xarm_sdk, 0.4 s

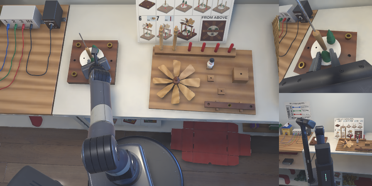R 524 -4 89, 74 11 -66, 15 -99 0, 26. Base. Camera -74 -130 1156, 34 -3 -94, -27 -96 -7
arm.set_servo_cartesian([523.5, -4.0, 88.7, 179.9, -48.7, 8.7])
arm.set_gripper_position(202)
base.move(0.0, 0.0, 0.0)

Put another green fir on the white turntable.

arm.set_servo_cartesian([531.4, -18.2, 89.5, 180.1, -48.7, 24.4])
arm.set_gripper_position(139)
